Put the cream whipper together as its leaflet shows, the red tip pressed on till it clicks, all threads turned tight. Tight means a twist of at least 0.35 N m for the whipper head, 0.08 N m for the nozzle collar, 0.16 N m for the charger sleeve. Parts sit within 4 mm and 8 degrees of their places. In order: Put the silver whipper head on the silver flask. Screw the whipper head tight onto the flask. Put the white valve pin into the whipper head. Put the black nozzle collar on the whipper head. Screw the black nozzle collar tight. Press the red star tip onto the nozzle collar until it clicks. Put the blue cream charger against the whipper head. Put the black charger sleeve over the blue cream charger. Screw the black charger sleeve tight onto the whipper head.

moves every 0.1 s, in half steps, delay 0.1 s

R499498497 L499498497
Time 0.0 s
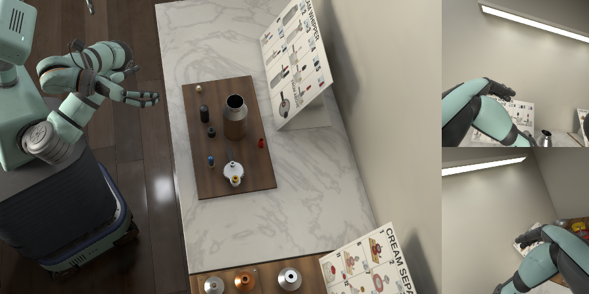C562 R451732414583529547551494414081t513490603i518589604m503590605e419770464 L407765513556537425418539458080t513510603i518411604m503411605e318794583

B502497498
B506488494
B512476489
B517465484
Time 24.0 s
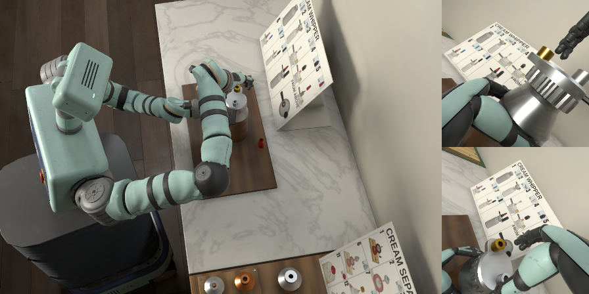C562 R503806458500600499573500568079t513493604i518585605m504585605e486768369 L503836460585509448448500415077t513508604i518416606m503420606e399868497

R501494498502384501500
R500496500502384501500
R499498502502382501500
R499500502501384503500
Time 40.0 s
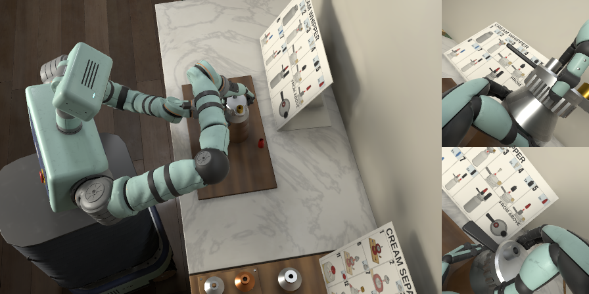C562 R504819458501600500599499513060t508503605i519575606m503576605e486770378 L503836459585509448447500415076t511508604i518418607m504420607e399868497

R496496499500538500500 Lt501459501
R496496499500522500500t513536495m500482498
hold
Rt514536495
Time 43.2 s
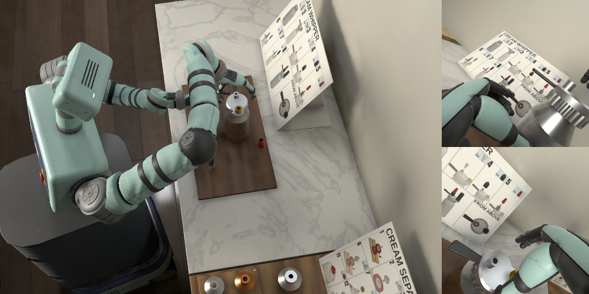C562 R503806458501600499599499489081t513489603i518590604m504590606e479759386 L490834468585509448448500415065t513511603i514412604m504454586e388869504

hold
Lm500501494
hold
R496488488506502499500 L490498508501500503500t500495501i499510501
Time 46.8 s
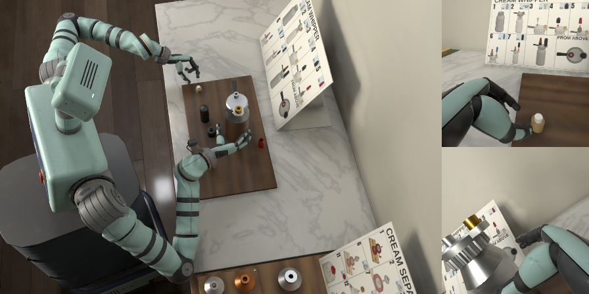C562 R501835444523509597597500477081t513489603i518590604m504590606e460858339 L466856509543571444421500439015t513480605i513442605m505463562e358826545

L492488512
hold
R501500498
hold
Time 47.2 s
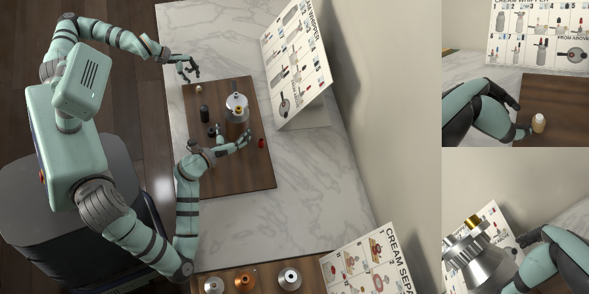C562 R501835444523509597597500477081t513489603i518590604m504590606e460858339 L465856510543571444421500439015t513480605i513442605m505463562e357826545

hold
R501500498 L499500497
Re492488497 Le502502494
Re484478495 Le499496490
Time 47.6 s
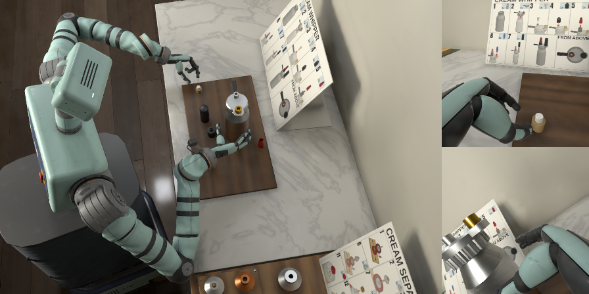C562 R501836444523510597597500477081t513489603i518590604m504590606e460858339 L465856510543571444421500439015t513480605i513442605m505463562e358826545

Re478468493 Le497492486
Re477468495 Le498492484
R497498498e479468496 Le500490486
R499498497e482474498 L498498499e502492487
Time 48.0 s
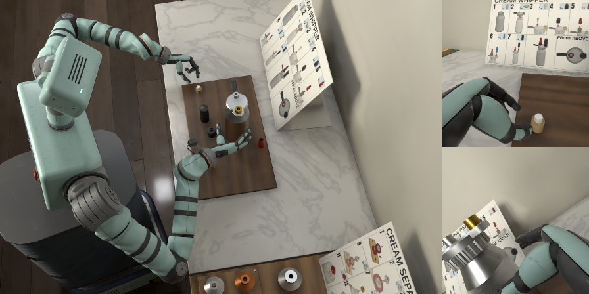C562 R501835444523509597597499477081t513489603i518590604m504590606e456853338 L465856510543570444421500439015t513480605i513442605m505463562e357824542

Re488482500 L501496498e501494491
hold
hold
R498496499 L498496499
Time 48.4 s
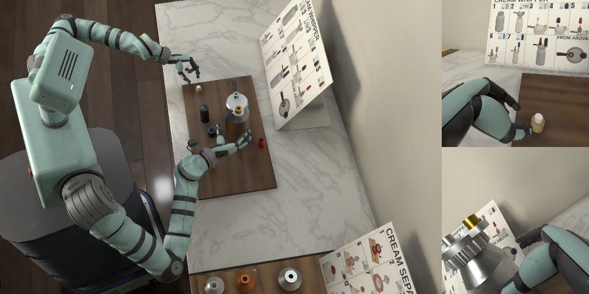C562 R501835444523510597597500477081t513489603i518590604m504590606e453849338 L465856510543571444421500439015t513480605i513442605m505463562e356822540

hold
hold
L507502483
L513510470
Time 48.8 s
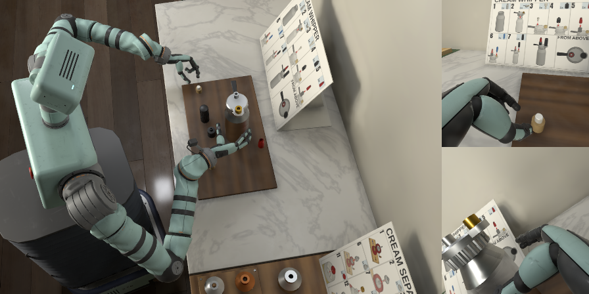C562 R501835444523510597597500477081t513489603i518590604m504590606e453849338 L466856509543571444421500439015t513480605i513442605m505463562e356822540

L514510471
L511508479
L507506486
L505502489
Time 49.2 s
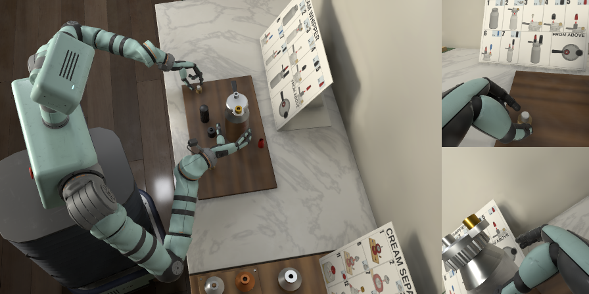C562 R501835444523510597597500477081t513489603i518590604m504590606e453849338 L469859504543571444421500439015t513480605i513442605m505463562e360828538

hold
hold
hold
Lt500494500i500505500
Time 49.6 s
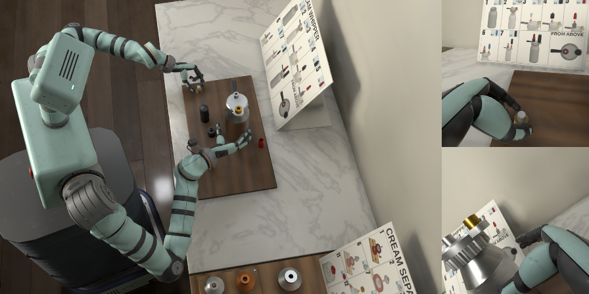C562 R501835444523510597597500477081t513489603i518590604m504590606e453849338 L469859503543571444421500439015t513480605i513442605m505463562e361830537

hold
Li500506500
Lt499495500i500506500
Lt500495500i501506500
